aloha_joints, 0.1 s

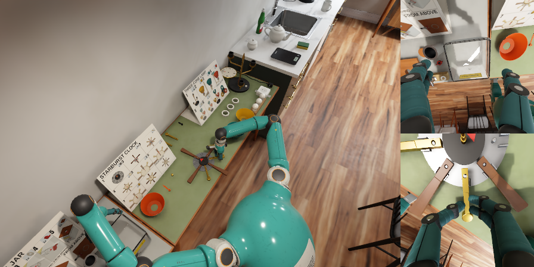R joints 116 82 -80 116 98 -83 93, 477 -238 35, 0 0 -100, 83 -55 0, 5, tips 0 -12 145, 12 10 146, -12 10 146. L joints 157 88 -104 63 -73 114 -84, 519 480 291, 0 0 -100, 0 -100 0, 126, tips 0 75 145, 12 -74 147, -12 -74 147. Torso joints 323. Base. Camera 34 411 1298, 41 -44 -80, -73 -68 0
[2.749, 1.544, -1.814, 1.098, -1.280, 1.985, -1.469, 1.00, 0.000, 0.075, 0.145, 0.012, -0.074, 0.147, -0.012, -0.074, 0.147, 2.021, 1.437, -1.399, 2.031, 1.714, -1.447, 1.632, 0.04, 0.000, -0.012, 0.145, 0.012, 0.010, 0.146, -0.012, 0.010, 0.146, 0.323, 0.000, 0.000, 0.000]

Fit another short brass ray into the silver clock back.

[2.749, 1.543, -1.814, 1.097, -1.280, 1.985, -1.469, 1.00, 0.000, 0.075, 0.145, 0.012, -0.074, 0.147, -0.012, -0.074, 0.147, 2.017, 1.430, -1.401, 2.023, 1.710, -1.444, 1.629, 0.00, 0.000, -0.003, 0.141, 0.012, 0.004, 0.144, -0.012, 0.002, 0.143, 0.323, 0.000, 0.000, 0.000]
